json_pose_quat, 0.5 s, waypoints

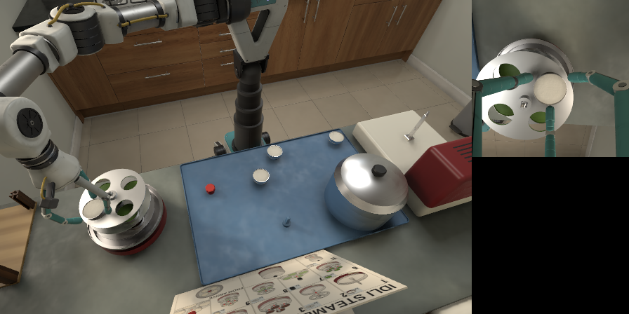R 528 -656 169, 0 0 -100, -52 -86 0, 62, tips 0 -38 199, 33 19 200, -33 18 199. Base. Camera 922 -424 734, -58 21 -79, 36 93 -1
{"arm": {"position": [0.528, -0.656, 0.169], "rotation": [0.001, -0.964, 0.268, -0.001], "gripper": 0.062, "thumb": [0.000, -0.038, 0.199], "index": [0.033, 0.019, 0.200], "middle": [-0.033, 0.018, 0.199]}, "base": [0.000, 0.000, 0.000]}

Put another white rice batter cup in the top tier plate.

{"arm": {"position": [0.527, -0.649, 0.198], "rotation": [0.001, -0.964, 0.267, 0.002], "gripper": 0.064, "thumb": [0.000, -0.037, 0.199], "middle": [-0.033, 0.019, 0.199]}}
